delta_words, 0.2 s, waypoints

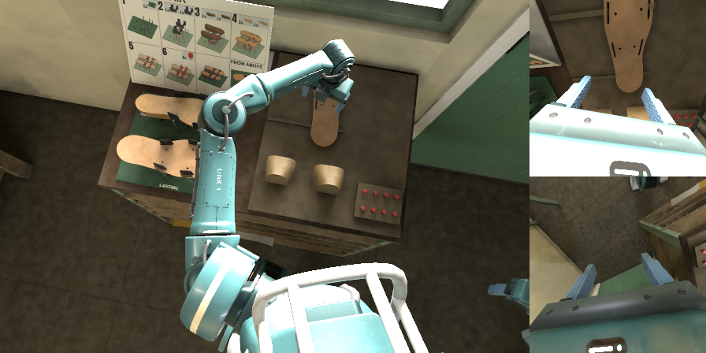R 560 913 -44, 1 100 -1, -88 1 48, 80. L 159 968 473, -1 100 0, 87 1 -49, 91. Base. Camera 1951, 0 97 26, 100 0 0

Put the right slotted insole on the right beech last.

R right 0 L right 16 down 29 away 6 ccw 10 B500500500
